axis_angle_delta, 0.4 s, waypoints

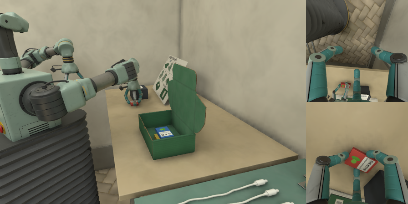R 627 -26 18, 0 0 -100, 64 77 0, 51, tips 0 -31 146, 31 17 146, -30 16 147. L 375 237 140, 0 0 -100, 0 100 0, 79, tips 0 47 146, 42 -24 147, -41 -24 147. Base. Camera -210 -856 441, 73 59 -34, 62 -79 -3

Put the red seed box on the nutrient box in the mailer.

right position: 0.1 0.0 6.7; rotation: -0.09 0.19 0.98 0.5; gripper: 3.6; thumb: 0.0 0.6 -0.2; index: -1.4 -0.4 -0.4; middle: 1.3 -0.6 -0.4
left position: 0.0 0.0 0.0; gripper: 8.0; thumb: 0.0 0.0 0.0; index: 0.0 0.0 0.0; middle: 0.0 0.0 0.0
base: 0.0 0.0 0.0
